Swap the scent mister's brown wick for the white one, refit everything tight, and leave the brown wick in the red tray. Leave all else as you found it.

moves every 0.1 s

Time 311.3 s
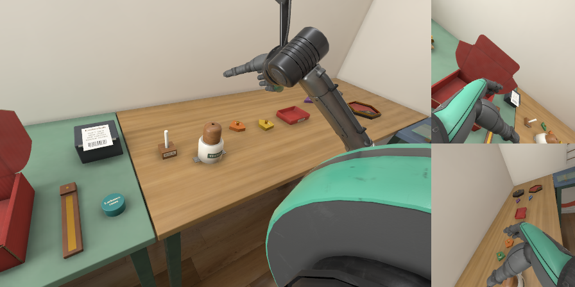C538 R523539376444548567580512558096t515488623i521606624m504606625r487607622l472604602e590569306 L405544285556532577583482447096t515512623i521394624m504394625r487393622l472396602e412590181 E455533

hold
E510502
E535508
E567515
E591520
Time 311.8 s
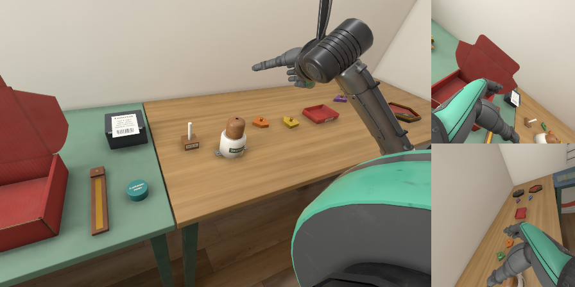C540 R539538372452548573586512549096t515488623i521606624m504606625r487607622l472604602e598568296 L412543296564532570576482438096t515512623i521394624m504394625r487393622l472396602e407589192 E461534

E596521
E578517
hold
hold
hold
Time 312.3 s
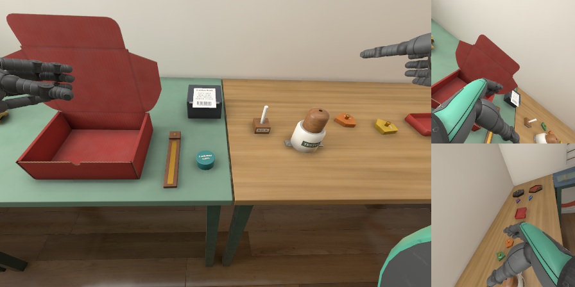C546 R587536349481548586598512515096t515488623i521606624m504606625r487607622l472604602e615566257 L442541323585532542549482415096t515512623i521394624m504394625r487393622l472396602e399587227 E482539

hold
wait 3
B500499499
B501493496
B502483492
B504472487
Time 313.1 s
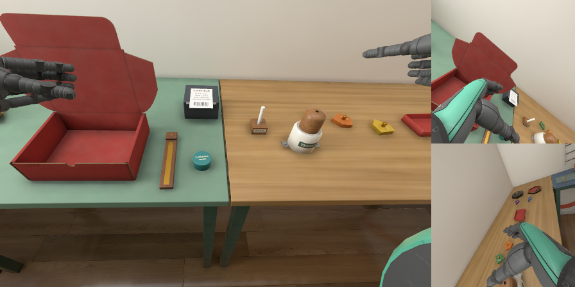C546 R588535348482548586598511514096t515488623i521606624m504606625r487607622l472604602e615566256 L443541323585531542549482414096t515512623i521394624m504394625r487393622l472396602e399587228 E483539

B505463482
B506455478
B506449475
B507444472
B507440470
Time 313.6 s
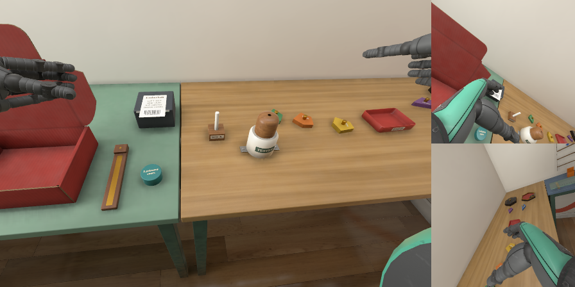C546 R588536348482548586598512514096t515488623i521606624m504606625r487607622l472604602e615566256 L442541323585532542549482414096t515512623i521394624m504394625r487393622l472396602e400587228 E483539

B507438469
B507438469
B507440469
B507443471
B506447474
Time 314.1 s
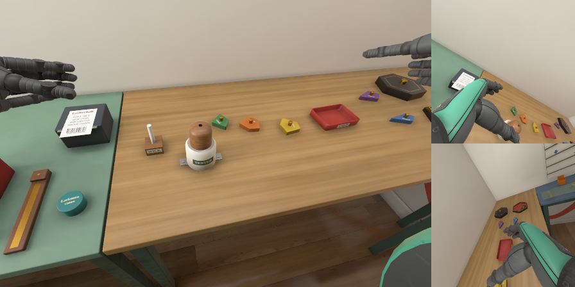C546 R588536348482548586598512514096t515488623i521606624m504606625r487607622l472604602e612566255 L442541323585532542549482414096t515512623i521394624m504394625r487393622l472396602e396587226 E483539

B506454477
B505462481
B504471485
B503480490
B501490495
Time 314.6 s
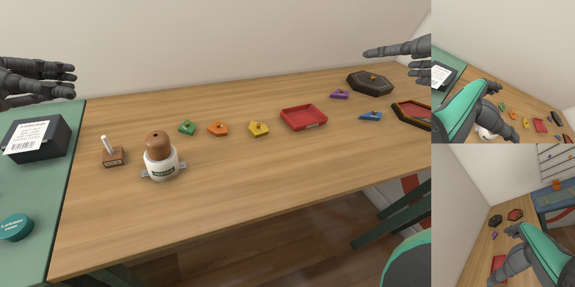C547 R588536348482548586598512514096t515488623i521606624m504606625r487607622l472604602e614566255 L442541323585532542549482415096t515512623i521394624m504394625r487393622l472396602e398587228 E483539

hold
hold
hold
hold
hold
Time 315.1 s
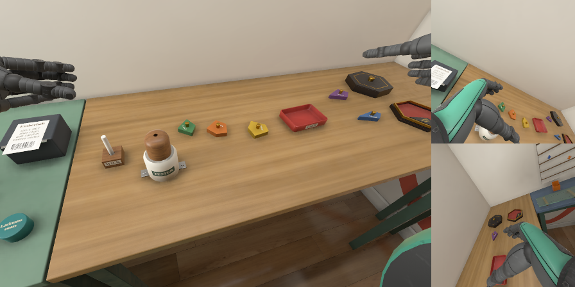C546 R588536348482548586598512514096t515488623i521606624m504606625r487607622l472604602e615566256 L442541323585532542549482415096t515512623i521394624m504394625r487393622l472396602e399587228 E483539

hold
hold
hold
hold
Rr500497501
Ri501500500m501500500r500476499l501488505
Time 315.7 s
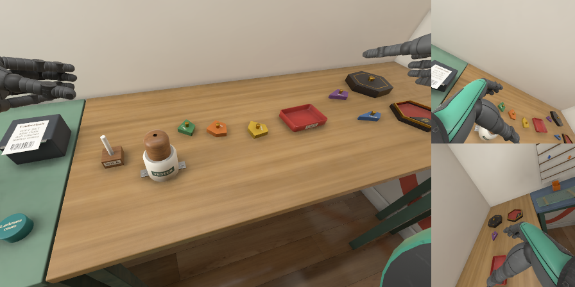C546 R588536348482548586598512514096t515488623i521606624m504606625r487607622l472604602e615566256 L442541323585532542549482414096t515512623i521394624m504394625r487393622l472396602e399587228 E483539

Ri502500500m502500500r501442481l505457504
Ri502500500r502441455l507438480
Rr503464451l505452456
Rl503480459
hold
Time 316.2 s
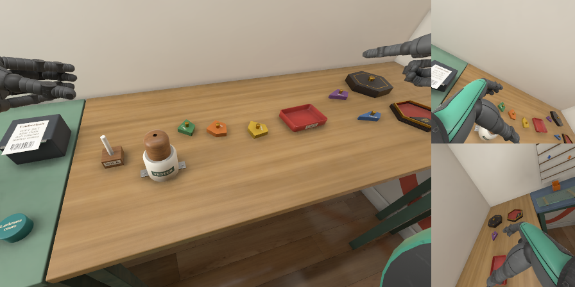C546 R588536348482548586598512514096t515488623i523606624m506606625r490539575l479538574e615566256 L442541323585532542549482414096t515512623i521394624m504394625r487393622l472396602e399587228 E483539

Rr500500497l500501492
R498500501500499500500t500504501i500493501m500496500r500501496
R492501503500495500500t500509501i500492501m500491500r500501496
R485502506500491499500i501493501m500488500
R476504510500487498500t500506500i501495500m500495500
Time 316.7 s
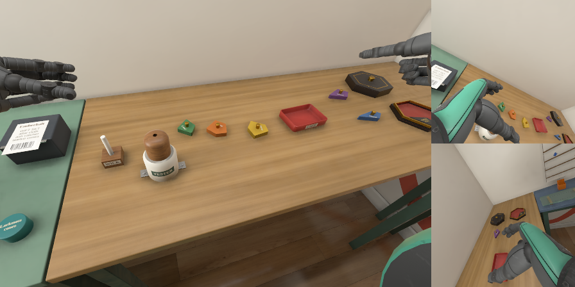C546 R586536349478548585598512519089t515494624i523598625m506600625r490540567l478539560e615566256 L442541323585532542549482414096t515512623i521394624m504394625r487393622l472396602e399587228 E483539

R470506512501483498500i500498500
R467508512501481499500t500509501i500496500m500497500r500500499l501500499
R465509510500481499500t500502500i500498500m500497500r499500500e501499500
R464509508500481498500t500507501i500497500m500497500r500500499e502497500
R463510506501481498500t500498500i500501500m501500500r500500501e501498500
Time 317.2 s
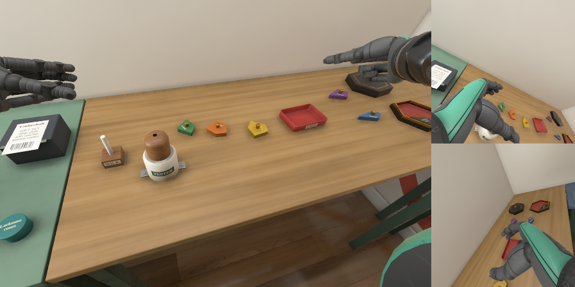C546 R567541356452549573586508551075t515502625i524592626m506593625r490540566l479539559e615565257 L442541323585532542549482415096t515512623i521394624m504394625r487393622l472396602e399587228 E483539

R461512503501480499500i500501500
R460513500501480499500
R460512499501481498500
R459512497500481498500e503491506
R458513496500480498500e504488507
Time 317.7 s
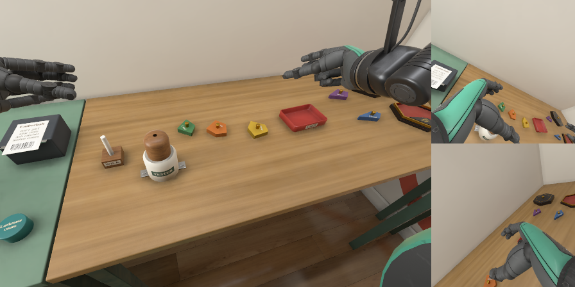C546 R545547356432550553564504577078t515501625i524593626m507594625r490540567l479539559e616563259 L442541323585532542549482415096t515512623i521394624m504394625r487393622l472396602e399587228 E483539

R458513496500480498500e504487510
R458513496501481499500e504482513
R458512495501481499500e505475516
R458512493500480498500
R460511493500481498500
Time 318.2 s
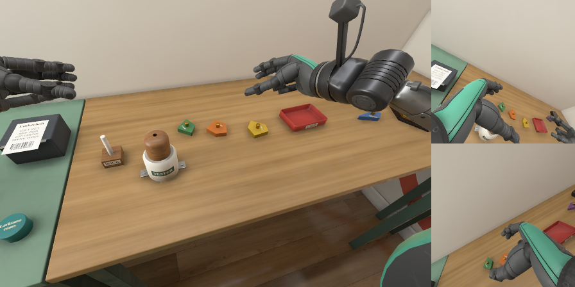C546 R522554353419552527533502594078t515501625i524593626m507594625r490540567l479539559e618551266 L442541323585532542549482415096t515512623i521394624m504394625r487393622l472396602e399587228 E483539

R470509495500486499500e501461518
R479506496500490500500e495495513
R481505496501491500500e490522512
R477506496501490499500
R470507495500486498500
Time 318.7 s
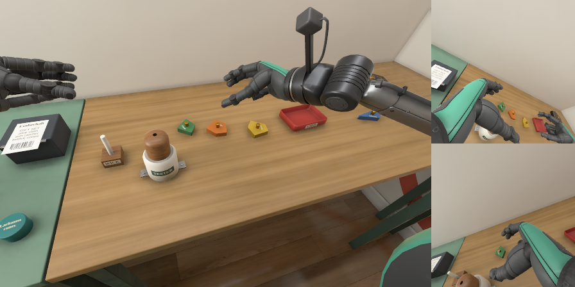C546 R508558350416554510512501599078t515501625i524593626m507594625r490540567l479539559e615550274 L442541323585532542549482415096t515512623i521394624m504394625r487393622l472396602e399587228 E483539

R462509493500483498500
R457512491501481498500
R456515490501481498500
R457519488501483499500
R461522487501486499500
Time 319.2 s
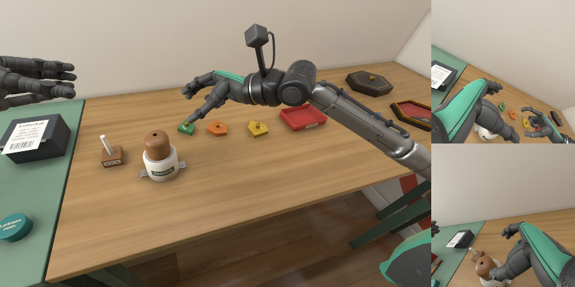C547 R486566344419557483479500598078t515501625i524593626m507594625r490540567l479539559e600566287 L442541323585532542549482415096t515512623i521394624m504394625r487393622l472396602e399587228 E483539

R472521487500492499500
R483517490500497500500
R493509494
R499503498
hold
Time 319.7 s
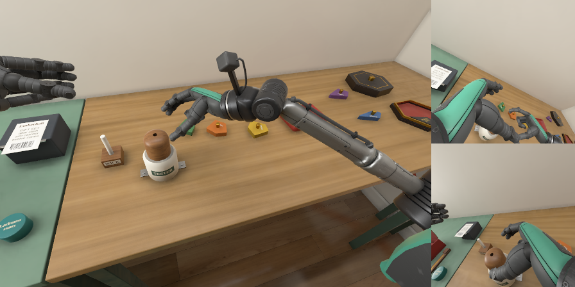C546 R477573340421557477472500596078t515501625i524593626m507594625r490540567l479539559e594571288 L442541323585532542549482415096t515512623i521394624m504394625r487393622l472396602e399587228 E483539

hold
hold
R499500500
R495505498
R489510496
R483516494
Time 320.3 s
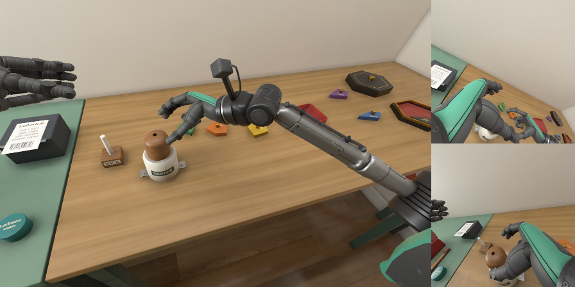C546 R474576339421557477472500596078t515501625i524593626m507594625r490540567l479539559e592573288 L442541323585532542549482415096t515512623i521394624m504394625r487393622l472396602e399587228 E483539

R479520494
R480520494
R483517494
R487514495
R490511496
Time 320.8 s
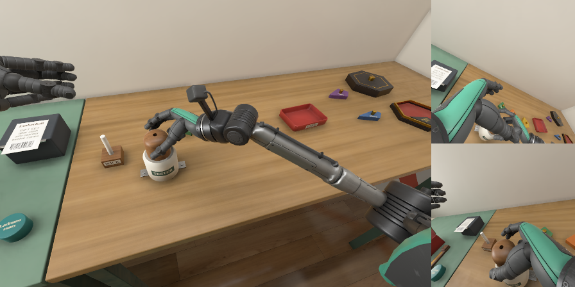C547 R465585336421557477472500596078t515501625i524593626m507594625r490540567l479539559e585580288 L442541323585532542549482415096t515512623i521394624m504394625r487393622l472396602e399587228 E483539

R494506498
Rr500500501
hold
Rt500501500i500498500m500497500
Rt500503500i500496500m500495500
Ri500496500
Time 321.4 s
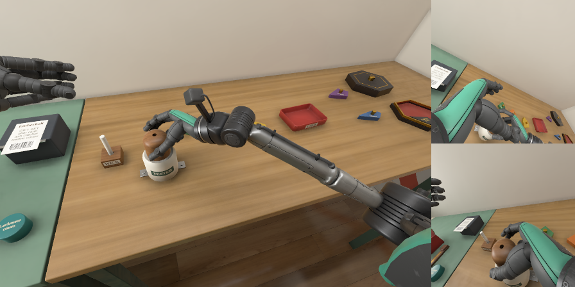C547 R464586336421557477472500596074t515502625i524591626m507591625r490540564l479539559e583581288 L442541323585532542549482415096t515512623i521394624m504394625r487393622l472396602e399587228 E483539

Rt500503500i500496500m500495500
Rt500503500i500496500m500495500
Rt500503500i500496500m500495500
Rt500503500i500495500m500495500
Rt500504500i500496500m500495500
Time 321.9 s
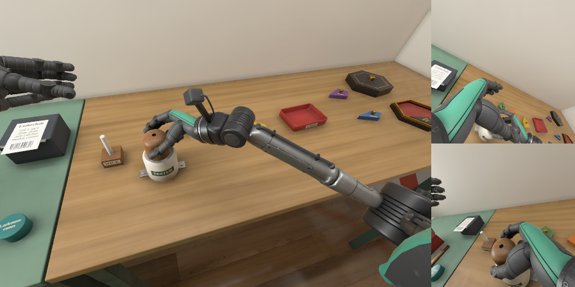C547 R464586336421557477472500596062t515507625i524584626m507582625r490540565l479539559e583581287 L442541323585532542549482415096t515512623i521394624m504394625r487393622l472396602e399587228 E483539

Ri500495500m500495500
Rt500504500i500495500m500495500
Rt500504500i500495500m500495500
Rt500504500i500495500m500495500
Rt500499500i500495500m499500500
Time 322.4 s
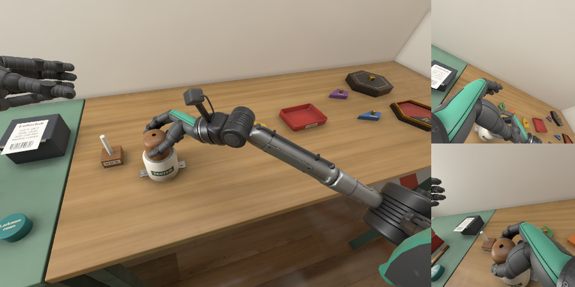C547 R464586336421557477472500596052t515510625i524576626m507577626r490540565l479539559e583581287 L442541323585532542549482414096t515512623i521394624m504394625r487393622l472396602e399587228 E483539

Ri500495500
Ri500494500
Ri500494500
Rt500506499i500497499m500497499r500500501
Rt501519498i499492498m500491498r500501499l500501498
Rt502530495i498486496m500485496r500500497l500500497
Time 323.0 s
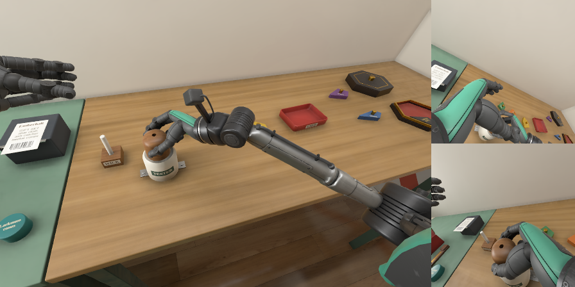C547 R464586336421557477472500596047t516512624i524571625m506576625r490541563l479539558e583581287 L442541323585532542549482415096t515512623i521394624m504394625r487393622l472396602e399587228 E483539

Rt502533493i498484495m500484495r500500497l501500497
Rt502534492i498482495m500482495r500500497l501501498
R500496499r500500497l501501498
R500492499l500500498
R500489499r500501497l500500498
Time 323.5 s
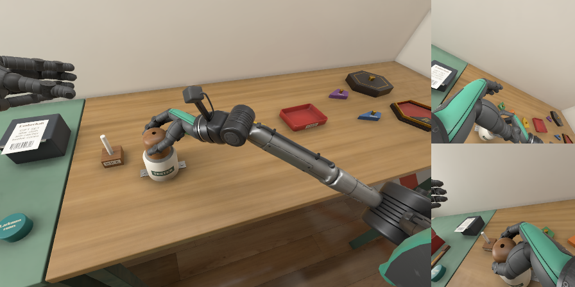C547 R464585336421557477472500596044t516514624i524570625m506576625r490541559l479540554e583581288 L442541323585532542549482414096t515512623i521394624m504394625r487393622l472396602e399587228 E483539

R500487499e501493505
R500482500t500532492r500501498l500501498
R500477500
R500475500m499482494r500501498
R500477500
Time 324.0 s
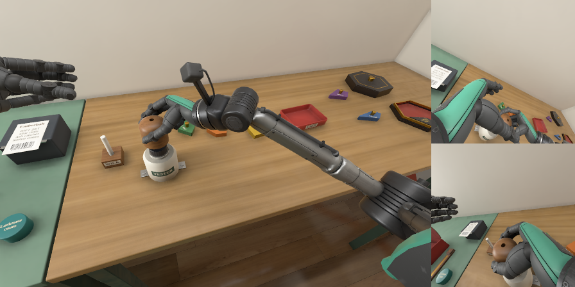C546 R464574336421557477472500596041t518515624i524568625m506573625r490543556l478541552e583578291 L442541323585532542549482415096t515512623i521394624m504394625r487393622l472396602e399587228 E483539

R500485500m499484495l500501499
hold
Rt497528494i498487496m500486495
Rt496522496i498490497m500489496
hold
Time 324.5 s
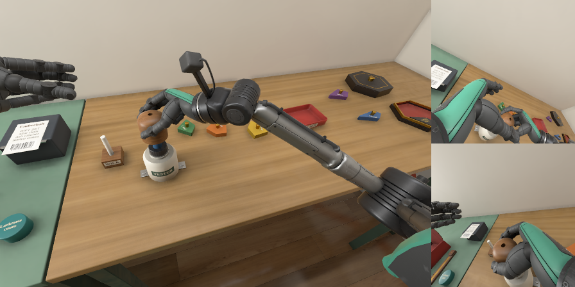C546 R464572336421557477472500596042t518514624i524568625m506574625r490544556l478542551e582577293 L442541323585532542549482414096t515512623i521394624m504394625r487393622l472396602e399587228 E483539

Rt495522496 Lr500502500
Ri499490498 Li501500500m501500500r500520501l501508504
Li502500500r501551487l503537506
Li502500500m502500500r502561457l507561486
Lr502540448l506552460
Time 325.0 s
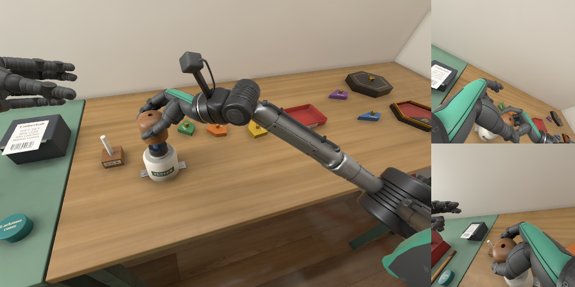C546 R464572336421557477472500596042t517513624i524568625m506573625r490543556l478542551e582577293 L442541323585532542549482414096t515512623i523395624m506394625r489456593l477450599e399587228 E483539

Lr502514464l504525456
Ll500503475
Lr500500498l500500492
R502500499t496525495m500488496 L500500500501501500500t500498501i500506501m500503500r500499496l500499495
R507499493501500500500t496528494i498489497m500487496 L501502501504506502500t500492501i500511501m500508500
